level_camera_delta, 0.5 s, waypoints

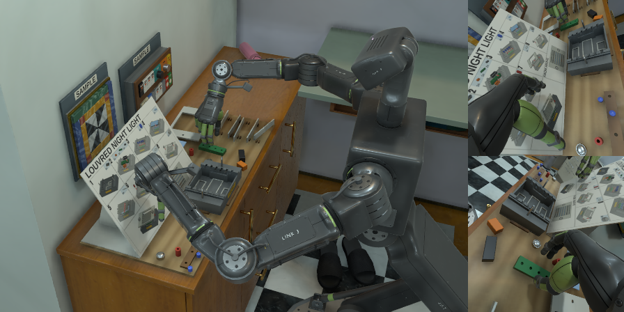R -53 1110 1563, 1 100 -1, -42 0 -91, 40, tips 15 19 124, 24 75 125, 6 75 125, -10 40 67, -22 39 60. L -185 1036 1153, 0 100 0, 18 0 -98, 96, tips 15 12 123, 21 -106 124, 4 -106 125, -13 -107 122, -28 -104 102. Base. Camera 1181, 1 61 80, 100 -2 0

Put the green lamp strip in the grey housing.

R496505499500497500501t500500500i500500500m500499500r500500500l500500500 L501500500t500500500m500500500 B500500500
